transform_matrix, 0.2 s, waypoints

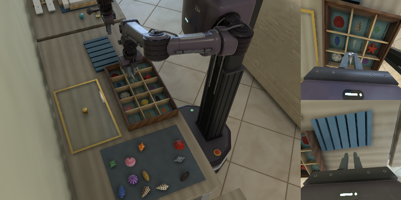R 409 -424 132, 0 0 -100, 0 -100 0, 16. L 390 -104 98, 0 0 -100, -99 -11 0, 16. Base. Camera 687 898 1198, -23 -57 -79, -93 37 0
right matrix: 1.000 -0.002 0.002 0.409 -0.002 -1.000 0.003 -0.424 0.002 -0.003 -1.000 0.132; gripper: 0.016
left matrix: 0.105 -0.994 0.001 0.390 -0.994 -0.105 0.000 -0.104 0.000 -0.001 -1.000 0.098; gripper: 0.016
base: 0.000 0.000 0.000

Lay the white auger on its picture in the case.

right matrix: 1.000 -0.001 0.001 0.410 -0.001 -1.000 0.002 -0.424 0.001 -0.002 -1.000 0.132
left matrix: -0.016 -1.000 0.000 0.375 -1.000 0.016 0.002 -0.129 -0.002 0.000 -1.000 0.078; gripper: 0.013
